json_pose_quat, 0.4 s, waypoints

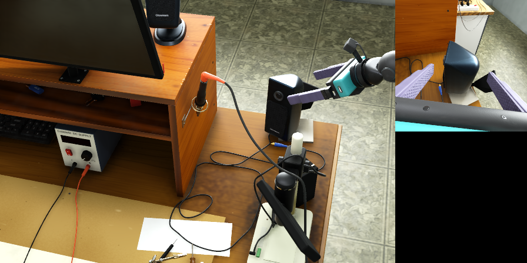R 344 -693 189, 31 -75 -58, -93 -37 -1, 123. Camera 1164 249 1149, -34 -66 -67, -87 49 -4
{"arm": {"position": [0.344, -0.693, 0.189], "rotation": [0.252, 0.737, -0.499, 0.379], "gripper": 0.123}}

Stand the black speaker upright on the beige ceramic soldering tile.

{"arm": {"position": [0.342, -0.686, 0.222], "rotation": [0.253, 0.737, -0.499, 0.380]}}
